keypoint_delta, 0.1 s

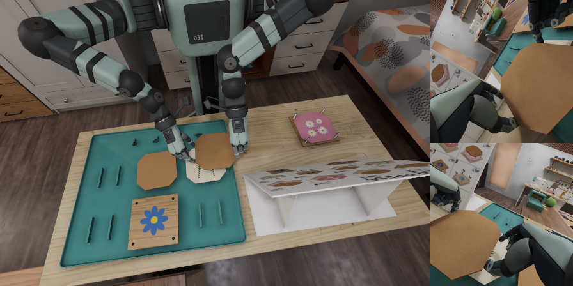R -94 552 302, 47 88 4, 8 0 -100, 30, tips 13 10 104, 13 69 105, 5 37 62, -9 34 55. L 50 551 315, 10 99 1, -8 0 100, 30, tips 13 -10 105, 13 -68 105, 5 -36 62, -9 -34 55. Base. Camera 619, -3 85 52, 100 4 0

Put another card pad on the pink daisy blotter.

R501500499500501496499501505t502501500i500500500m500500500r500500500 L499501499499499496498500505t502501500i500500501m500500500r500500500 B495506514
